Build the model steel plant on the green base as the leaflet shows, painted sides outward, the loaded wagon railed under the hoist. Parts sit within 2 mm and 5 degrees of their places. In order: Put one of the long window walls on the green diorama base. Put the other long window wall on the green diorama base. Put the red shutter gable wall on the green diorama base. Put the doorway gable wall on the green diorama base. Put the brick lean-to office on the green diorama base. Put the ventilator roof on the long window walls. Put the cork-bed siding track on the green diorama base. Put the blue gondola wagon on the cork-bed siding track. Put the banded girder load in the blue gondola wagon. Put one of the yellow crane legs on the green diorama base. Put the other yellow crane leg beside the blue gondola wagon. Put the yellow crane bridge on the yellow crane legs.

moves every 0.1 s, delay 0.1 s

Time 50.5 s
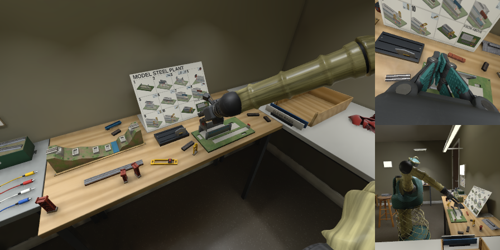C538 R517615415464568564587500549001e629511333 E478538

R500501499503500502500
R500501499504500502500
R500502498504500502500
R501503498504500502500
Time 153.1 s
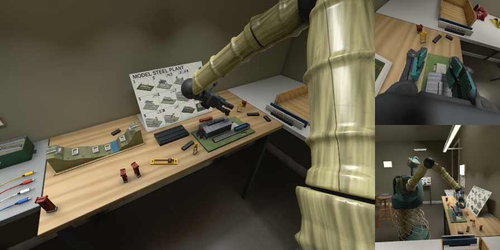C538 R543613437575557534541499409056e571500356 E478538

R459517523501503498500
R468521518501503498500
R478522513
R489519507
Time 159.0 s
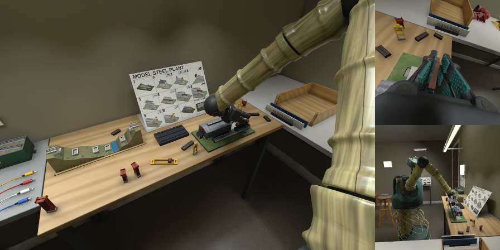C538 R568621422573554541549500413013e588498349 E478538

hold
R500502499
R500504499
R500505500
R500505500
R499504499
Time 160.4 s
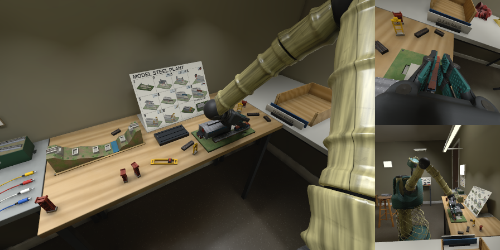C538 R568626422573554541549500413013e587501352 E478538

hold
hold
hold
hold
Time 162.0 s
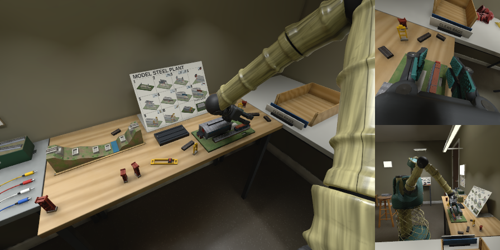C538 R569620426570556544553500415055e590499349 E478538

R510483544496485505500
R510486548496483506500
R510490548496483506500
R510493548496483505500
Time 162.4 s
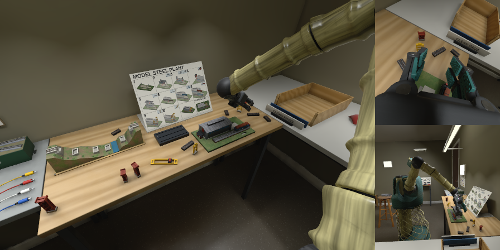C538 R573613446555564554571499429055e601500344 E478538

R510496548495483504500
R509500543496484504500
R507504535497487504500
R505507525498490502500
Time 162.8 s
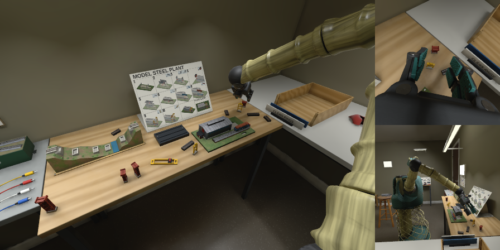C538 R577612466537571560585499448055e610506344 E478538

R502509515499494501500
R500507507499497501500
R500504502
R500501500
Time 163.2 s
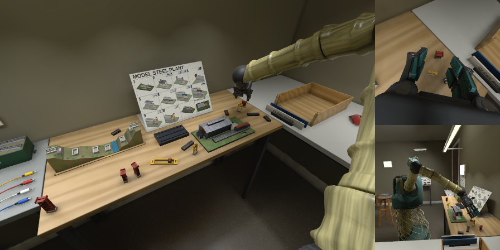C538 R579616472531573560589499455055e612511347 E478538

R499500499
hold
hold
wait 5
R499500499500500500488
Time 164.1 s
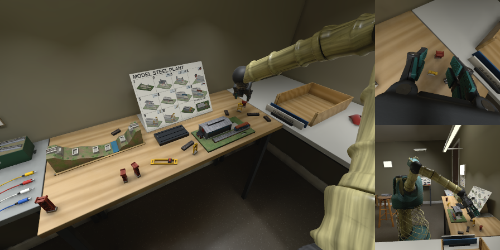C538 R578616472531573560589500455055e612512347 E478538

R499502499
R499504499
R499505500
R499505500500499500500
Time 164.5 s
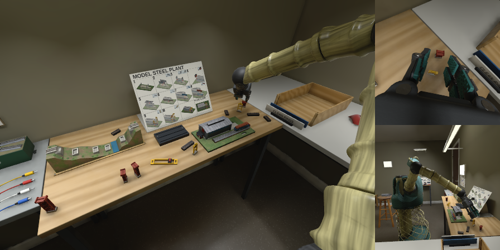C538 R578618472531573560589500455043e612512347 E478538

R499505499
R500505499
R499505499
R499505499
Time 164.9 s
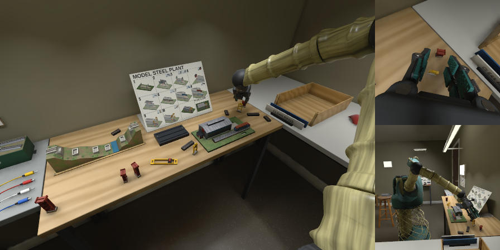C538 R578620472530573561589500455043e612513348 E478538

R499504499
R500504500
R499505500
R499505499
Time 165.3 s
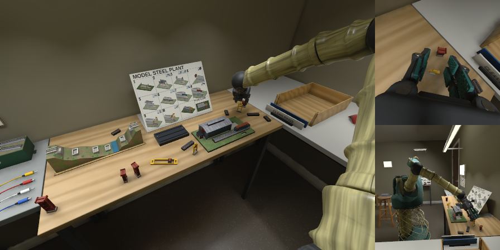C538 R578622472530574561589500455043e611514349 E478538

R499505499
R500505499
R500505500
R499505500
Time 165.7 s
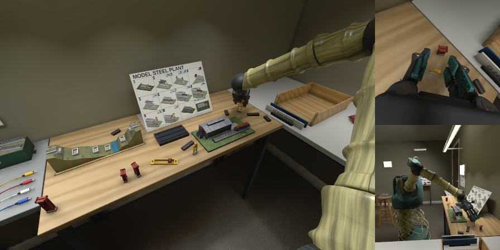C538 R578625472530573561589500455043e611515350 E478538

R499504499
R499503499
R500503500
hold
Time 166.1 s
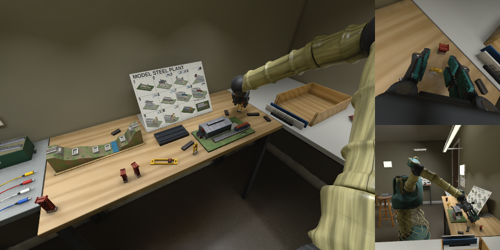C538 R578627472530574561589500455043e611516351 E478538

hold
hold
R499499499
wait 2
R500499499501500500475
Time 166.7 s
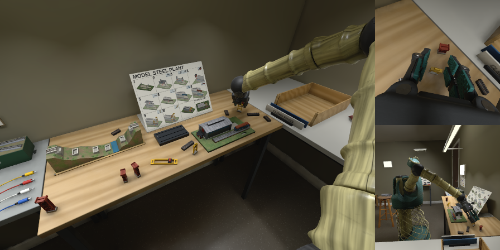C538 R578628472530574561589500455043e611517351 E478538

hold
hold
hold
R499499500
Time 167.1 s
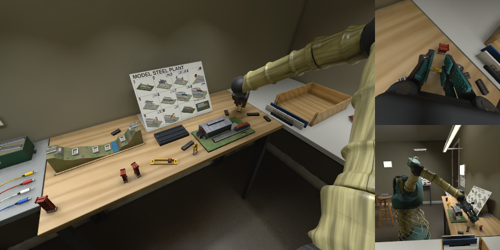C538 R578628472530573561589500455025e611517351 E478538

R498492498500498500500
R497485495500496500500
R494482490500492500490
R490484486500488500500
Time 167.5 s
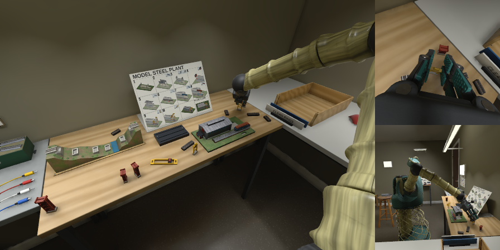C538 R577624470527573563592500460025e613515349 E478538

R488488482499485500500
R488490481499483500500e521494479
R487491480500482500500e521496479
R486493479500481500500e521498479
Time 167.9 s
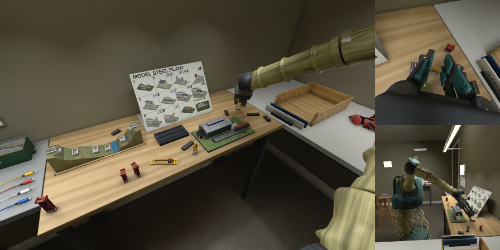C538 R572618462512573567598500482025e621512340 E478538

R486495479500481500500
R487497480500482500500
R486498480499482500500
R486500479499482501500
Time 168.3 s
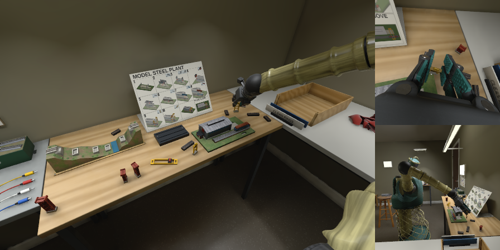C538 R566616453493573568599499511025e630511331 E478538

R487501479499482500500
R487503480500482500500
R488504483500484500500
R490507485499487500500
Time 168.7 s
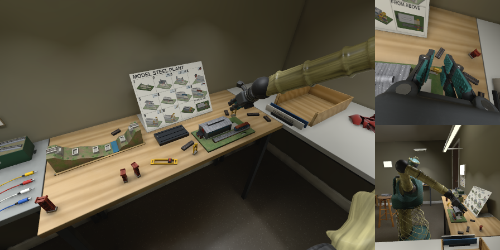C538 R561617444475573564593499537025e632508326 E478538

R493508489499491500500
R495508493500494500500
R498507496500496500500
R499506498
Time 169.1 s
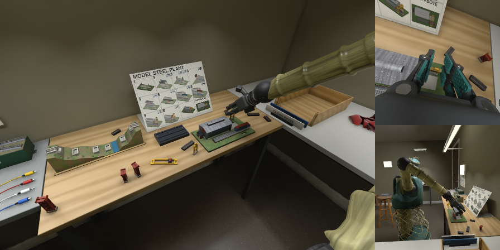C538 R558621440467573560587500549025e627503326 E478538

hold
hold
hold
hold
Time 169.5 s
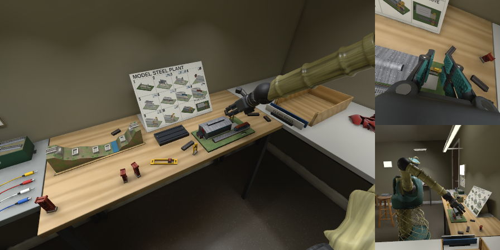C538 R558622440467573559587500550025e627503327 E478538

hold
R500500500
R500503500
R500505499
R500505499
R500504500500500501500
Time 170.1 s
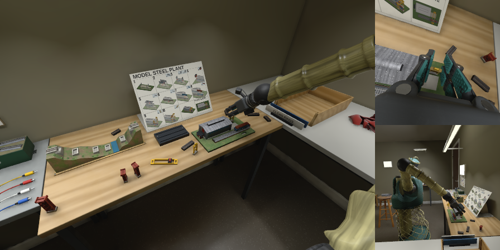C538 R558623440467573559587499550025e629505327 E478538

R499503500
R499502499
R500502499
R500502500
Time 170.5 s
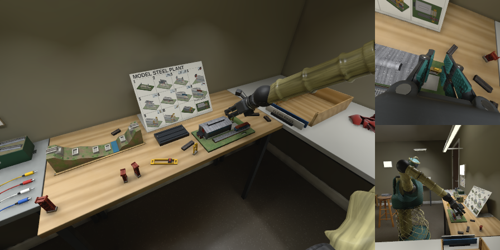C538 R558625440466573559587500550025e631508327 E478538

R499504500
R499504500
R499502499
hold
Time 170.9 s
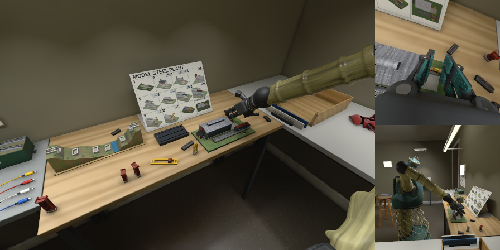C538 R558626440466573559587500550025e633511328 E478538

hold
R499500499500500500517
hold
hold
